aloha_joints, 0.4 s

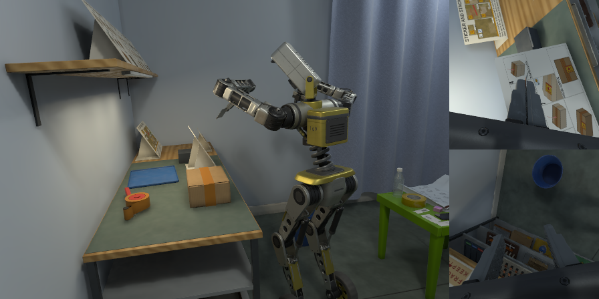R joints 98 59 -71 98 81 -100 116, 502 -325 318, 37 -7 -93, -92 -18 -35, 54. L joints 126 33 -108 101 70 -90 3, 552 200 369, 67 37 -64, -56 -32 -76, 0. Torso joints 406. Base. Camera -1076 1064 556, 87 -44 -23, -47 -88 -6
[2.199, 0.578, -1.888, 1.760, 1.217, -1.566, 0.050, 0.00, 1.714, 1.029, -1.246, 1.709, 1.408, -1.751, 2.030, 0.49, 0.406, 0.000, 0.000, 0.000]

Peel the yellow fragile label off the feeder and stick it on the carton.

[2.200, 0.580, -1.888, 1.763, 1.217, -1.567, 0.050, 0.00, 1.715, 1.029, -1.246, 1.712, 1.407, -1.752, 2.033, 0.49, 0.406, 0.015, 0.002, 0.234]
